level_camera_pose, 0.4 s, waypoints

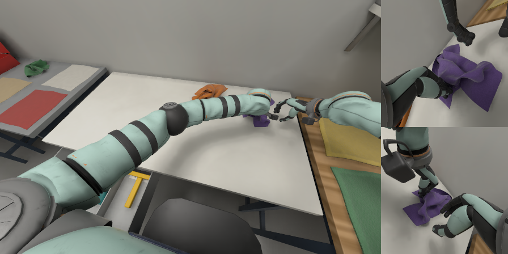R 356 429 350, -16 98 12, -17 -14 98, 30, tips 13 18 104, 18 60 105, 3 60 105. L 257 479 407, 2 100 7, -36 7 -93, 0, tips 11 -42 103, 19 -38 104, 2 -39 104. Base. Head 15 45. Camera 1312, -4 82 57, 100 5 0
R589607337484598512483486598030t500500500i500500500m500500500 L564620352502600507464507407000t500500500i500500500m500500500 B500500500 E500500

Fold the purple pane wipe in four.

Ri500499500m500499500 L563616352503600506463507407000t502510502i500493501m501492501 E499500
